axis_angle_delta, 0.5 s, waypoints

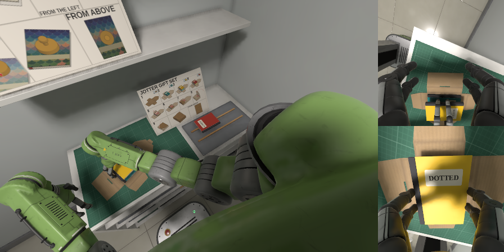R 510 119 901, 0 0 -100, 35 -94 0, 99, tips 18 -58 148, 18 58 148, -18 58 147, -18 -58 148. L 426 315 955, 0 0 -100, 94 35 0, 96, tips 18 56 147, 18 -56 147, -18 -56 147, -18 56 147. Base. Camera 94 -37 1651, 47 -31 -82, -55 -84 0

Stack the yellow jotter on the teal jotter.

right position: 0.0 0.1 -2.7; rotation: 0.48 -0.88 0.00 1.0; gripper: 8.4; thumb: 0.0 1.6 0.1; index: 0.0 -2.6 0.0; middle: 0.0 -2.6 0.0; ring: 0.0 2.6 0.0
left position: 0.0 0.0 0.0; rotation: 0.98 -0.20 -0.02 0.1; gripper: 9.6; thumb: 0.0 0.0 0.0; index: 0.0 0.0 0.0; middle: 0.0 0.0 0.0; ring: 0.0 0.0 0.0
base: 0.0 0.0 0.0
